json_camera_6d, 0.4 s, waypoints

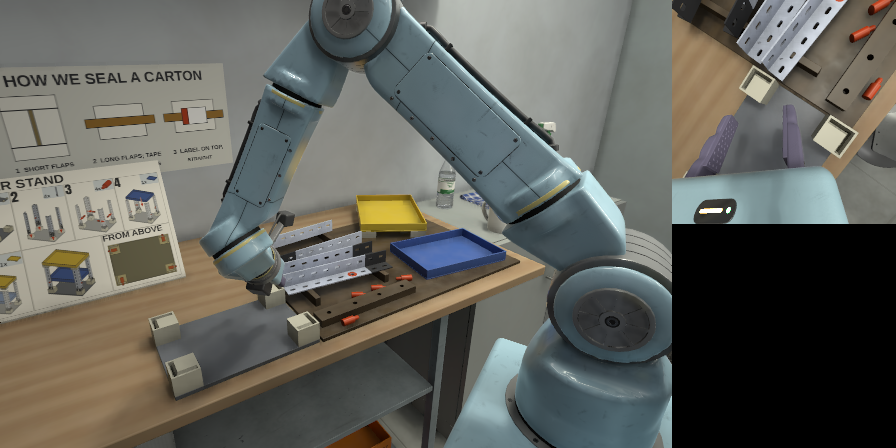R -107 104 762, 17 40 90, 97 9 -23, 56. Base. Camera 480, -1 -93 -38
{"arm": {"position": [-0.107, 0.104, 0.762], "rotation": [0.169, -0.912, 0.374, 0.970, 0.087, -0.227], "gripper": 0.056}, "base": [0.000, 0.000, 0.000]}

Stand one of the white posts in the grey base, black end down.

{"arm": {"position": [-0.047, 0.076, 0.833], "rotation": [0.449, -0.863, 0.229, 0.764, 0.238, -0.600], "gripper": 0.056}, "base": [0.000, 0.000, 0.000]}
